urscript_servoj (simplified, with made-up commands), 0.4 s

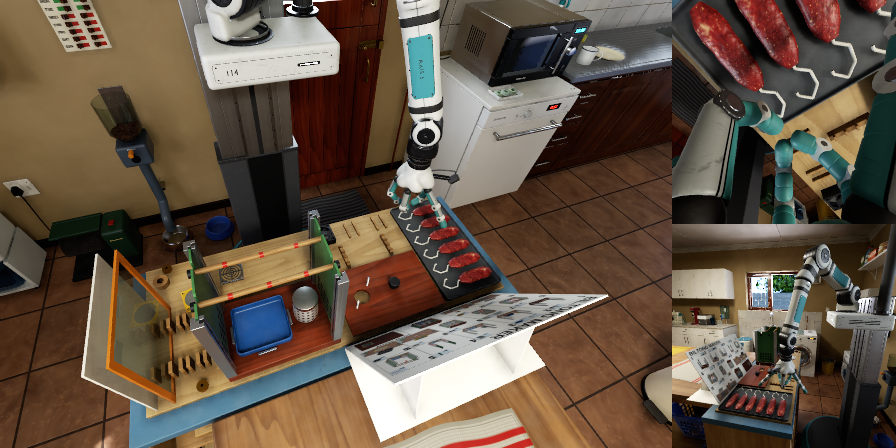R joints -46 59 103 -8 16 141, 413 354 81, 6 0 -100, 5 -100 0, 14, tips 0 -15 133, 113 -37 129, 9 12 133, -9 12 132, -110 -36 132. Torso joints 987. Base. Camera 940 -98 757, -60 25 -76, 35 94 4
servoj([-0.8051, 1.0231, 1.8002, -0.1472, 0.2730, 2.4638])
rq_move(233)
set_thumb([0.000, -0.015, 0.133])
set_index([0.113, -0.037, 0.129])
set_middle([0.009, 0.012, 0.133])
set_ring([-0.009, 0.012, 0.132])
set_little([-0.110, -0.036, 0.132])
set_torso([0.987])
set_base([0.000, 0.000, 0.0000])

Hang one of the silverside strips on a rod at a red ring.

servoj([-0.8313, 1.0496, 1.7804, -0.1519, 0.2641, 2.5422])
set_index([0.112, -0.036, 0.130])
set_ring([-0.009, 0.012, 0.133])
set_little([-0.113, -0.036, 0.129])
set_base([0.000, 0.000, -0.0001])
